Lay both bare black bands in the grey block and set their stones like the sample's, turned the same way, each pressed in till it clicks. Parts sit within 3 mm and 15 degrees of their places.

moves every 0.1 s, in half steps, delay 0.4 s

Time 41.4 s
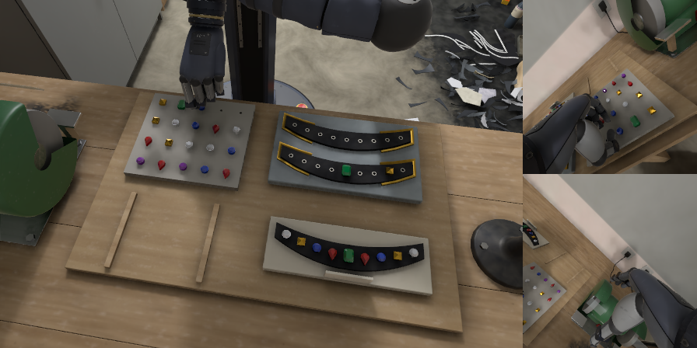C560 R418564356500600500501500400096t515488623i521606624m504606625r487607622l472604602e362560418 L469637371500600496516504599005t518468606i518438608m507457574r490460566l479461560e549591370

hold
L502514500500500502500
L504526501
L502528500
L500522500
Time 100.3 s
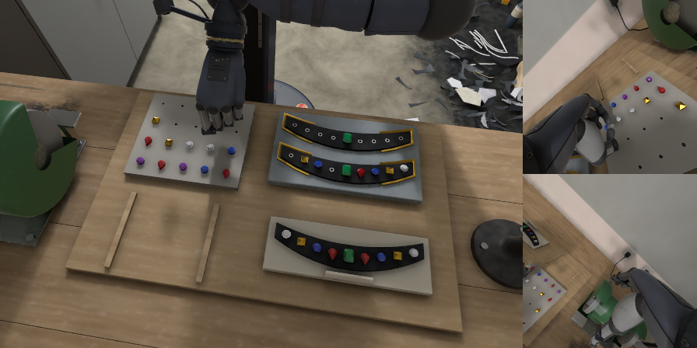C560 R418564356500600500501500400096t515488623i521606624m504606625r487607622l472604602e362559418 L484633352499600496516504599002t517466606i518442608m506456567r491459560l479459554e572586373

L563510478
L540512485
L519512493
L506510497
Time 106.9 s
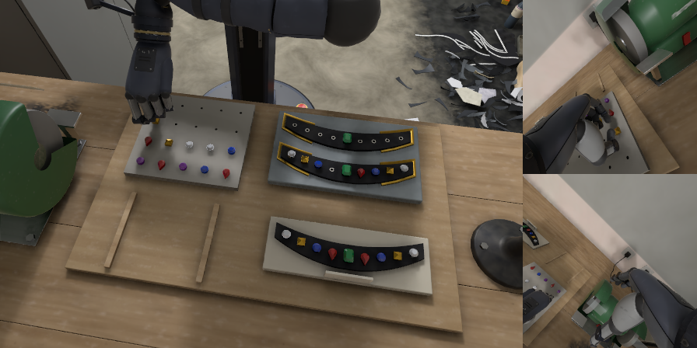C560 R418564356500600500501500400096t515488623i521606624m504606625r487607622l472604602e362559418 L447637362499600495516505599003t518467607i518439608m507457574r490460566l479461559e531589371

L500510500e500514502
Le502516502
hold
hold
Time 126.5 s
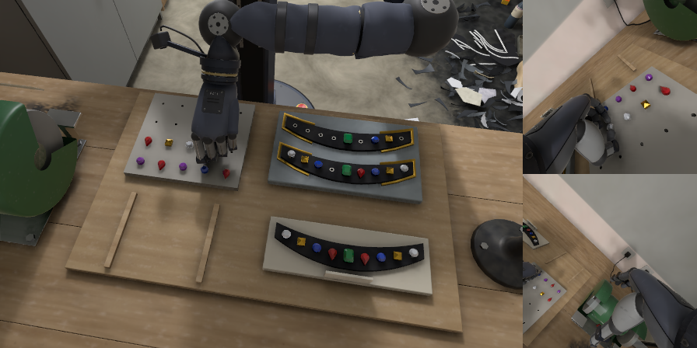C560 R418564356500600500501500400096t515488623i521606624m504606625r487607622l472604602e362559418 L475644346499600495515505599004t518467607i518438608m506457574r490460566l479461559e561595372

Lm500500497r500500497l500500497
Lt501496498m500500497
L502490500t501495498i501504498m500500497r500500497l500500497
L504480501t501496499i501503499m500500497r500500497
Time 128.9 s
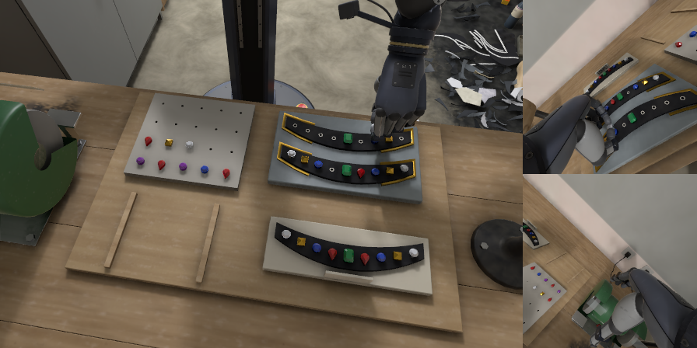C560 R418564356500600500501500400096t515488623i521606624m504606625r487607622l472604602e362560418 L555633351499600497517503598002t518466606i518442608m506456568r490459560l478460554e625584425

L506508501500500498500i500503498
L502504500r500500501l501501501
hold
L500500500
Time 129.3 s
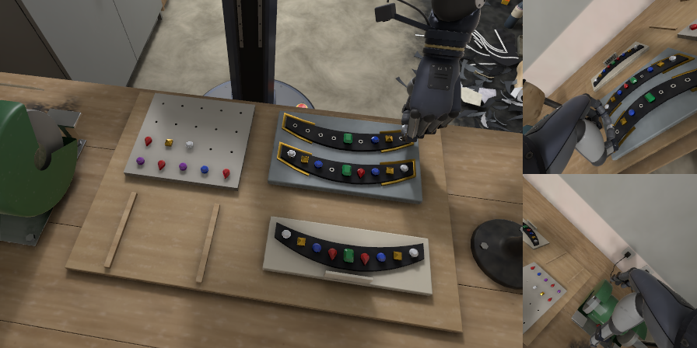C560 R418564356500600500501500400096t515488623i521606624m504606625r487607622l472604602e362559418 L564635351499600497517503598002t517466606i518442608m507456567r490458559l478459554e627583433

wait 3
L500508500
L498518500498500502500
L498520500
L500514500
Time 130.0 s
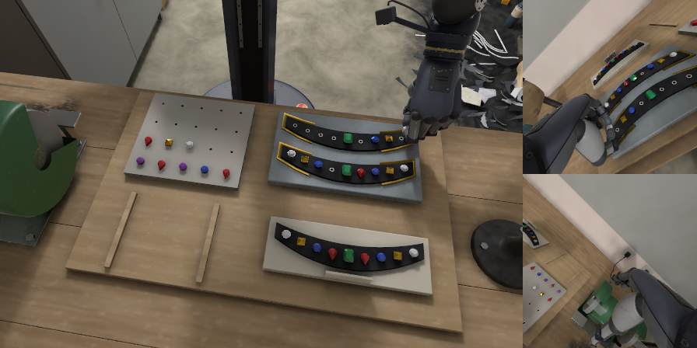C560 R418564356500600500501500400096t515488623i521606624m504606625r487607622l472604602e362559418 L565636351500600497517503598002t517466606i518442608m507456567r490458560l479460554e627583433

L500512500
L500510500
hold
hold
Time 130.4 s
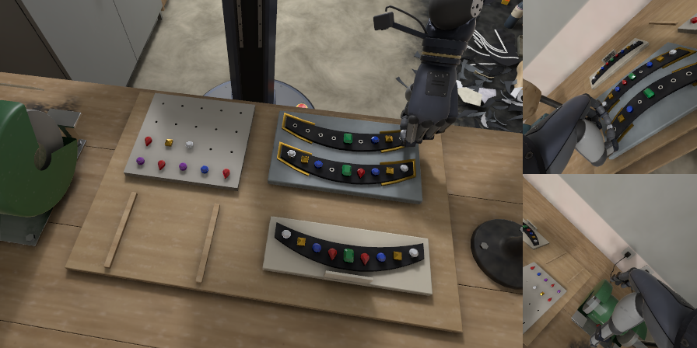C560 R418564356500600500501500400096t515488623i521606624m504606625r487607622l472604602e362559418 L565639351499600496517504598002t517466606i518442608m507456567r490458560l479460554e627584433

L500508500t501496498i501503498m500500501
L500516500t501494497i501505497m500500499r499500498l500499499
L500520500t501493498i501506497m500500498l500499498
L500522500t501493498i501508497m500500497r500499497
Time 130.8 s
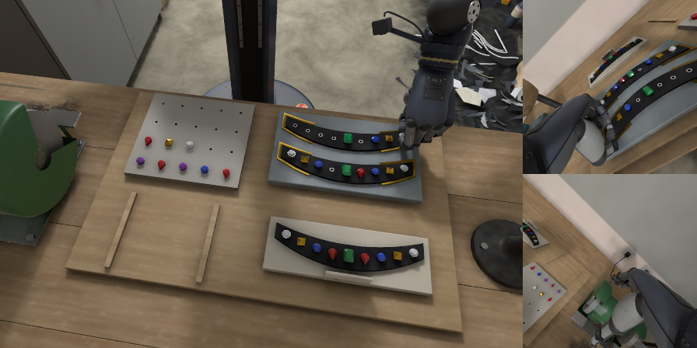C560 R418564356500600500501500400096t515488623i521606624m504606625r487607622l472604602e362559418 L565641351499600496517504598002t517466606i518442608m507456567r490458560l479460554e627584433

L500520500t501491497i502509496l500499498
Lt501491497i502509496m500499498r500499498
Lt501489496i502510495
Li502512495
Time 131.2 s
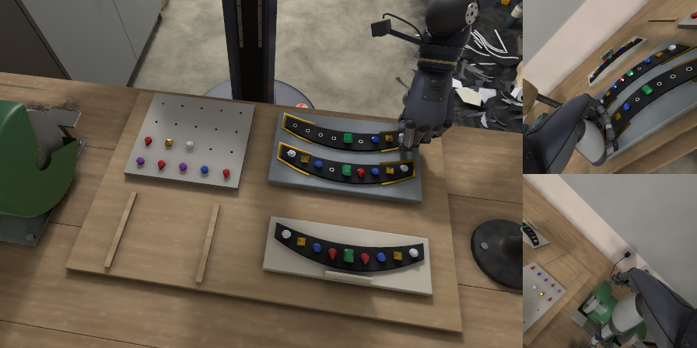C560 R418564356500600500501500400096t515488623i521606624m504606625r487607622l472604602e362559418 L565643351499600496517505598001t518465605i518442607m507456565r490458558l478459553e627585433

L500514500t502486494i502514493
L500510500t502482492i502517490
L500506502t503482491
L502502500i502518489
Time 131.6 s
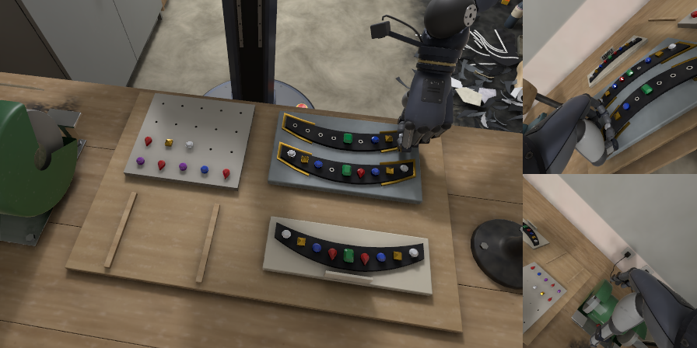C560 R418564356500600500501500400096t515488623i521606624m504606625r487607622l472604602e362559418 L565643351499600495517505598001t518465605i519442607m507455563r490457556l478458551e627585433

L502500498t502487494i502514492
Lt500496498i500505497
Lt500501500i501500499
Lt499502500i501498499
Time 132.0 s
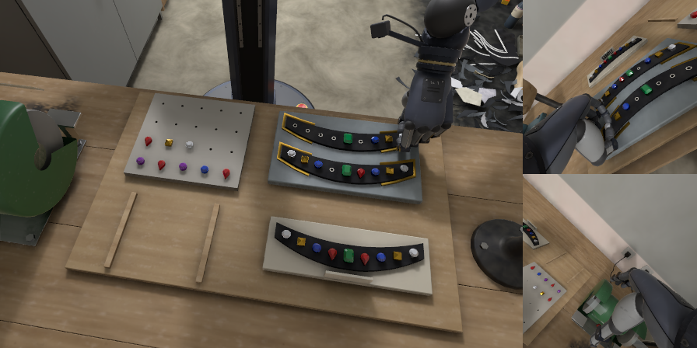C560 R418564356500600500501500400096t515488623i521606624m504606625r487607622l472604602e362559418 L564643351499600496517505598000t517464604i519442608m507455563r490457556l478458551e627585433

Lt500503500i501497500
L500500500t499505501i500496500
Lt500506501i499494500m500501505r500501502l501502502
Lt500504501i498495500m500500506r500502506l500501503
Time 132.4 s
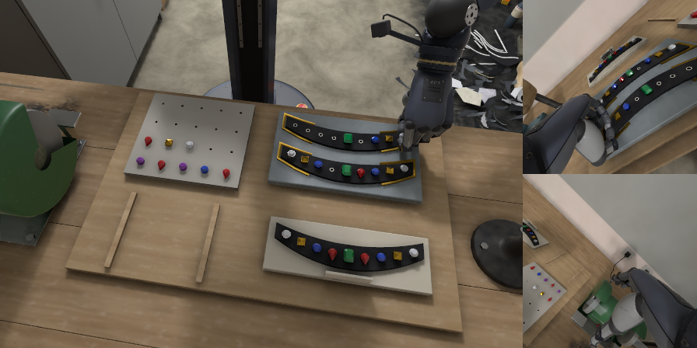C560 R418564356500600500501500400096t515488623i521606624m504606625r487607622l472604602e362559418 L565642351499600496517504598002t518465605i519441608m507455563r490457556l478458551e627585433

Lm500500506r500501504l500502506
Li499500500m500500505
Lm500501505r500500502l500500503
L500492500502498498500l501500502
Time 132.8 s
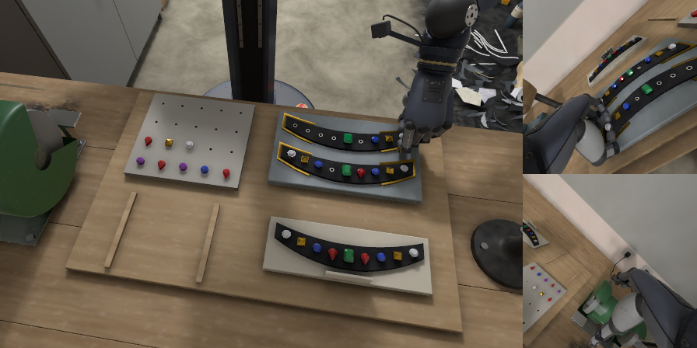C560 R418564356500600500501500400096t515488623i521606624m504606625r487607622l472604602e362559418 L565643351499600496517504598010t517471606i519436607m507456566r490458558l479459552e627585433

L500482500504498499500r500500502
L500480500504498501500r500500502
L500480498504498501500r500500502l500500501
Lr500500502
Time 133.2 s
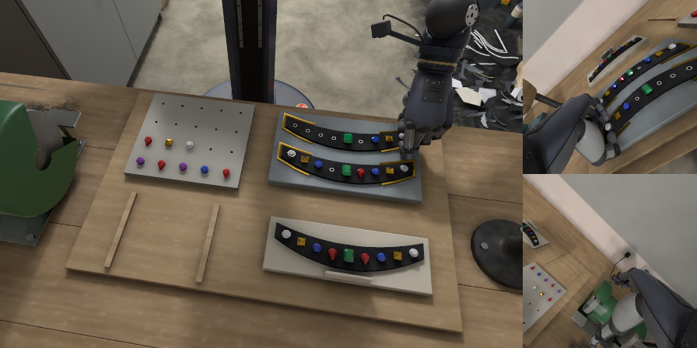C560 R418564356500600500501500400096t515488623i521606624m504606625r487607622l472604602e362559418 L565642351499600497517503599011t517472606i517435607m507456573r490459562l478460558e627585433

hold
Lr500501501
Lt500495500i500504500r500501501
hold
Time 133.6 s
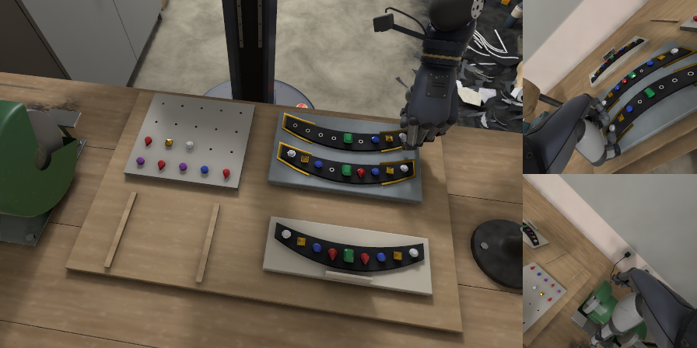C560 R418564356500600500501500400096t515488623i521606624m504606625r487607622l472604602e362559418 L565638351499600499515501599011t517472606i517435607m507456574r490459564l479461559e627584432

Li500505500
Lt500498500i500505500
Li500505500
Lt500498500i500505500
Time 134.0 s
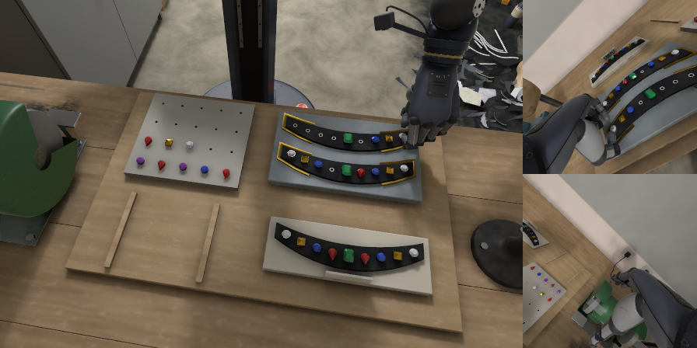C560 R418564356500600500501500400096t515488623i521606624m504606625r487607622l472604602e362559418 L565638351499600500515500599007t517469606i518437608m507456574r490460566l478461559e627584432

Lt500497500i500505500
Lt500497500i500505500
Lt500497500i500505500
Lt500497500i500503500
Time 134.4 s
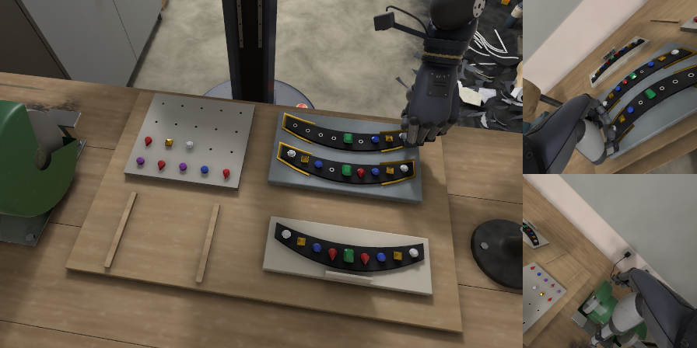C560 R418564356500600500501500400096t515488623i521606624m504606625r487607622l472604602e362559418 L565638351499600500515500599001t517466606i518443608m507456574r490460566l478461559e627584432

Lt500497500
Lt500496500
Lt500496500
Lt500500499i500502499
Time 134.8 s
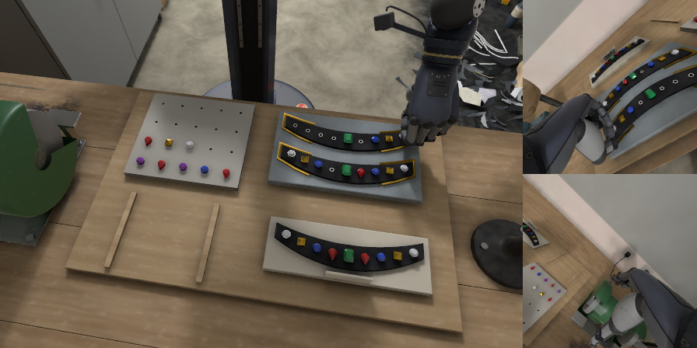C560 R418564356500600500501500400096t515488623i521606624m504606625r487607622l472604602e362559418 L565638351499600500515500599000t517463606i519448608m507456574r490460566l478461559e627584432

Lt501498498i501504498m500500499r500500499l501500499
Lm500500497r500500497l501500498
Lm500500497l500500497
Lm500500497r500500497
Lm500500498r500499498l500499498
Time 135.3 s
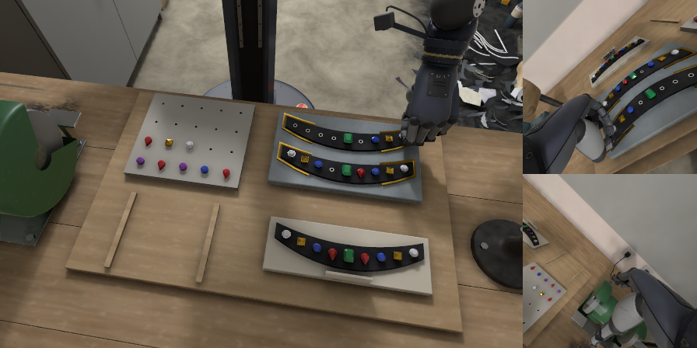C560 R418564356500600500501500400096t515488623i521606624m504606625r487607622l472604602e362559418 L565638351499600500515500599000t517461606i519449608m507456573r490460566l479461559e627584432

L502504500m500500498r500499498
L502514500
L500522500l500500499
L498522500t500498499i500501499
L500524502t501491496i501508496
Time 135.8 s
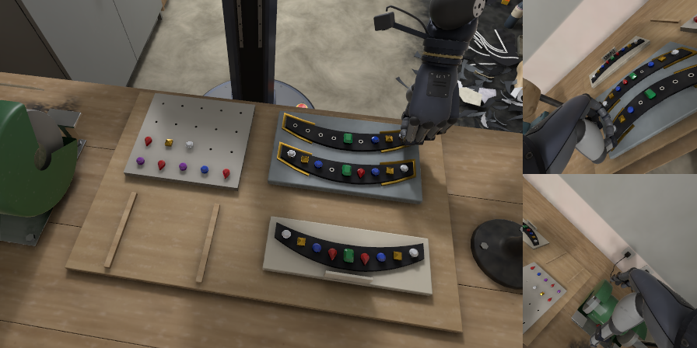C560 R418564356500600500501500400096t515488623i521606624m504606625r487607622l472604602e362559418 L565638351499600500515500599000t518461606i520449608m507456569r490460562l479460556e627584432

Lt503484491i503513491m500500499r500499499
Lt503481489i503516489m500500497r500499498l500499498
Lr500500497
Lm500500497r500499497l500499498
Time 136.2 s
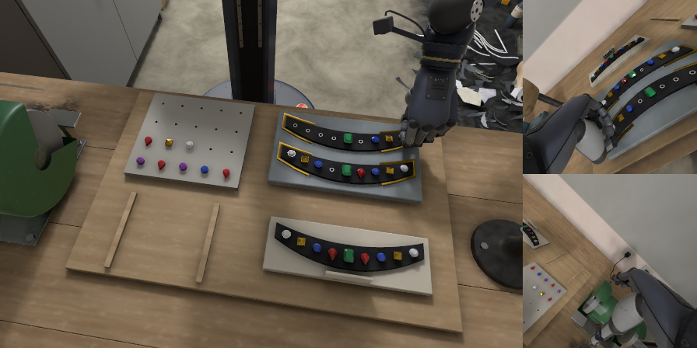C560 R418563356500600500501500400096t515488623i521606624m504606625r487607622l472604602e362559418 L565640351499600499515501599000t518461605i520450606m507456568r490459561l478460555e627585432

L500514502m500499497l500499498
L500506502r499499498
L500496502
L500488500
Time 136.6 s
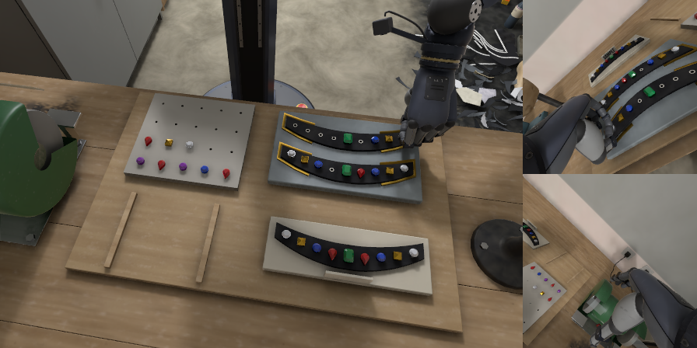C560 R418564356500600500501500400096t515488623i521606624m504606625r487607622l472604602e362559418 L565640351499600498515502599000t517460604i520450606m507456566r490459558l478459553e627585432

L500486500t503484490i503514490l501501500
Lt502493495i501505495m500501504r500501504l501502502
L500496500t501504500i499493500m500500506r500502508l501502506
Lt500508502i498489501m499501509l501502507
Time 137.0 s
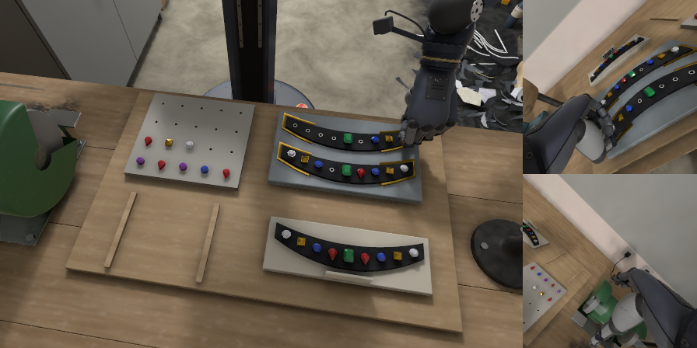C560 R418564356500600500501500400096t515488623i521606624m504606625r487607622l472604602e362559418 L565640351499600500515500599000t517459606i520450607m507455563r490458556l478458551e627584432

Lt500508502l500501505
Lt500505501i499495501m500501504r500500502
Lm500500502r500500502l500500501
hold
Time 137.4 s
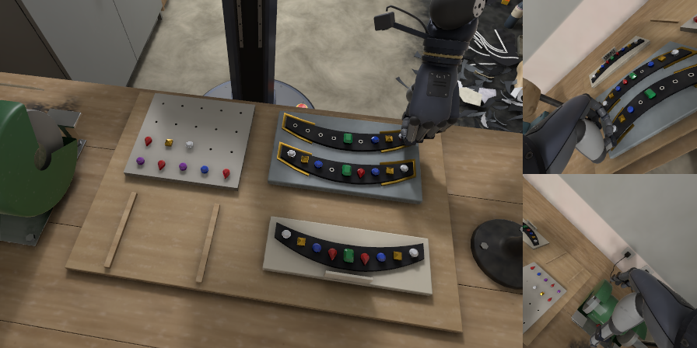C560 R418564356500600500501500400096t515488623i521606624m504606625r487607622l472604602e362559418 L565638351499600500515500599000t518461605i519446606m507456568r490459562l479460556e627584432

L500496500
L498486502
L482478500
L456478498
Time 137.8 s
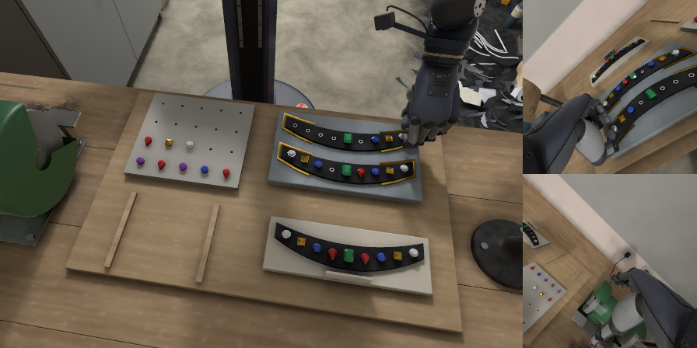C560 R418564356500600500501500400096t515488623i521606624m504606625r487607622l472604602e362559418 L565638351499600500515500599004t518467607i518439608m506457574r490460566l478461559e627584432

L430484498i500499500e480498439
L409490498498500500500e470500421
L398496496e460504408
L393500498
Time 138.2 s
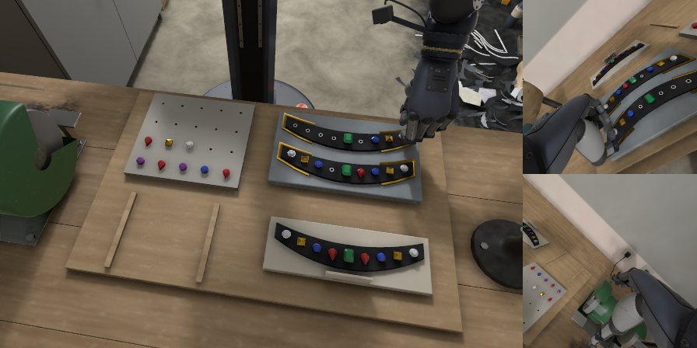C560 R418564356500600500501500400096t515488623i521606624m504606625r487607622l472604602e362559418 L560634351499600500515500599004t518467607i518439608m506457574r490460566l478461559e626584428

L393500498498500500500
L393500498
L393500498
L393500498e414504418
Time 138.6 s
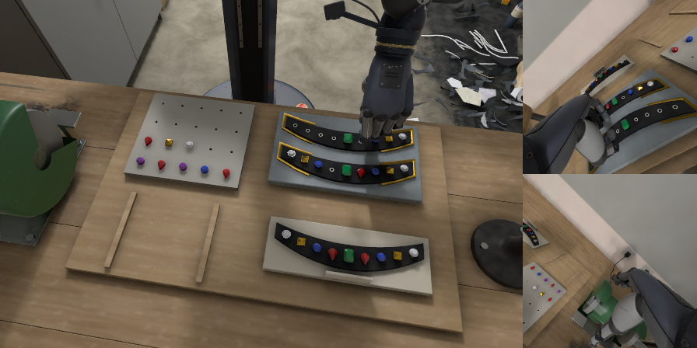C560 R418564356500600500501500400096t515488623i521606624m504606625r487607622l472604602e362560418 L538633350499600499515501599005t518468607i518438608m506457574r490460566l478461559e617585408

L396500496498500500500e407500425
L395500498e404504434
L393498498498500502500e403502442
L393498498
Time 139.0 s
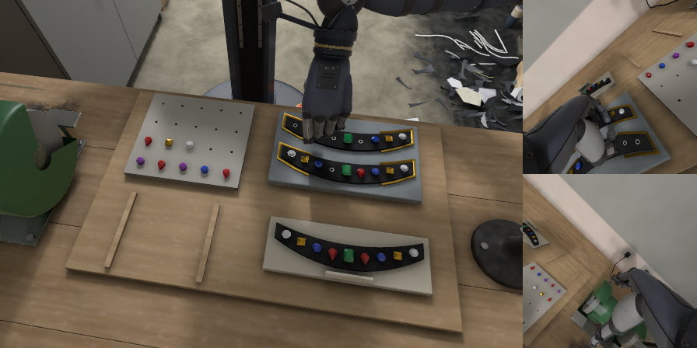C560 R418564356500600500501500400096t515488623i521606624m504606625r487607622l472604602e362559418 L515633349499600498515502599005t518468607i518438608m506457574r490460566l478461559e599587388

L395500498498502500500
L395498498
L405504499
L421510499498500502500e423500488
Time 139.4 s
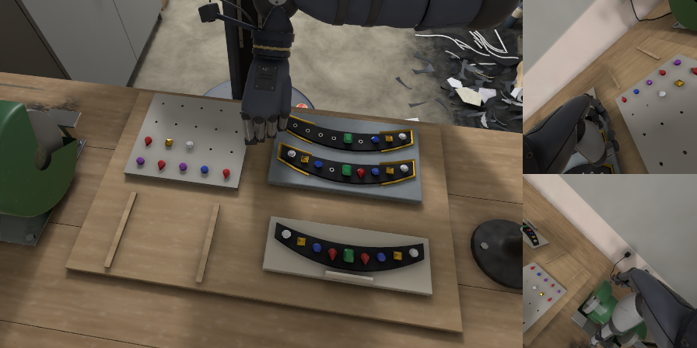C560 R418564356500600500500500400096t515488623i521606624m504606625r487607622l472604602e362560418 L491633349499600497515503599005t518468607i518438608m506457574r490460566l478461559e577588375

L446514499e444500494
L470516498e472506498
L488514500e488510500
hold
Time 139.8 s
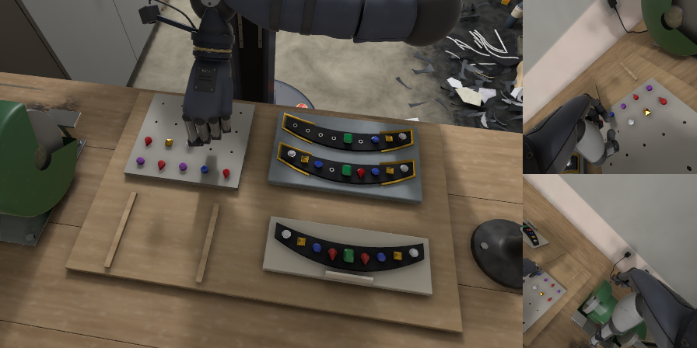C560 R418564356500600500501500400096t515488623i521606624m504606625r487607622l472604602e362560418 L470634348499600496516504599005t518468607i518438608m506457574r490460566l478461559e556588370

hold
hold
hold
hold
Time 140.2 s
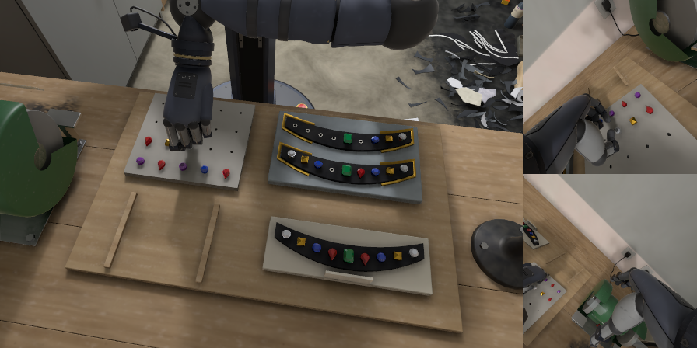C560 R418564356500600500501500400096t515488623i521606624m504606625r487607622l472604602e362559418 L466636348499600496516505599005t518468607i518438608m506457574r490460566l478461559e551590370

L502514498
L502528498
L502530500500498498500
L502524500
L500516500
L500512500
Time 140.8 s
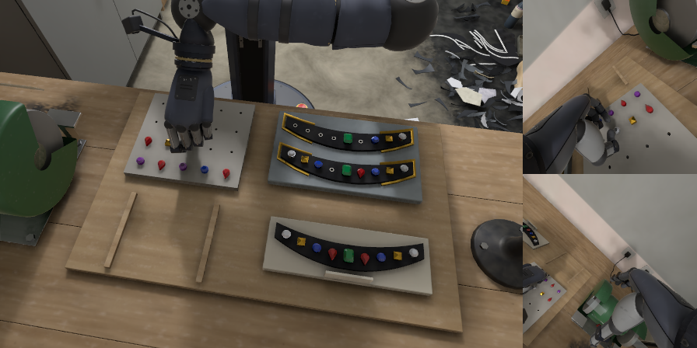C560 R418564356500600500501500400096t515488623i521606624m504606625r487607622l472604602e362559418 L466639348499600495516505599005t518468607i518438608m506457574r490460566l478461559e552591370

hold
hold
Lt500496500i500504500
Lt500495500i501505500
